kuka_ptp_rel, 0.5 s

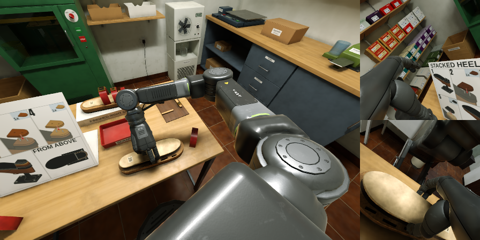R joints 79 34 -90 99 115 -94 -103, 331 -120 54, -3 -1 -100, -97 22 3, 60, tips 15 9 124, 24 85 126, 6 84 125, -11 43 56, -22 42 51. L joints 99 61 -70 122 43 -103 75, 497 327 343, 36 20 -91, -79 -45 -41, 96, tips 15 12 123, 24 -106 124, 7 -106 125, -10 -40 66, -22 -39 60. Torso joints 287. Base. Head -38 48. Camera 76 -47 552, 49 -41 -77, -61 -79 3

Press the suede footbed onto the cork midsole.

R: PTP_REL {A1 -0.93, A2 -0.19, A3 -0.31, A4 -0.79, A5 -0.93, A6 0.40, A7 -0.84}
R: GRIP(45.5)
L: GRIP(95.5)
